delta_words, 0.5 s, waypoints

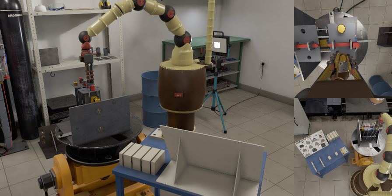R -391 504 1748, 1 100 0, -55 1 84, 23. Base. Camera 1439, 0 34 94, 100 1 0

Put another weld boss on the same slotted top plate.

R right 0 open 19 B500500500
